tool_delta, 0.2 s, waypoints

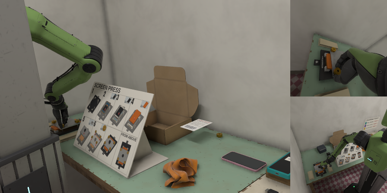R -468 478 1404, 0 100 2, -12 -2 99, 23, tips 14 26 124, 24 65 125, 6 64 124, -10 41 60. Base. Camera 528, -3 26 97, 99 10 0

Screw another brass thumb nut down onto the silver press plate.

R500499500495502449498t502503500i500501500m500501500r500500506 B500500500
